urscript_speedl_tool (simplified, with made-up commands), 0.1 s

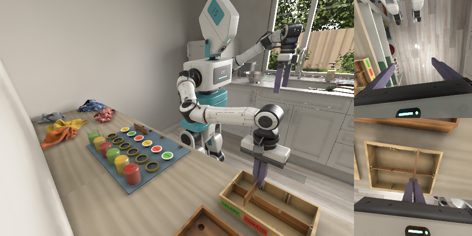R 257 461 422, 4 100 4, -68 0 73, 4. L 522 238 820, 0 100 0, 71 0 71, 128. Base. Camera 1419, -3 42 91, 100 7 0

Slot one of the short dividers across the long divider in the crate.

right: speedl(in_tool([-0.005, 0.001, 0.025, 0.00, 0.00, 0.00]), a=5)
right: rq_move(254)
left: speedl(in_tool([0.000, 0.000, 0.000, 0.00, 0.00, 0.00]), a=5)
left: rq_move(0)
set_base([0.000, 0.000, 0.00])
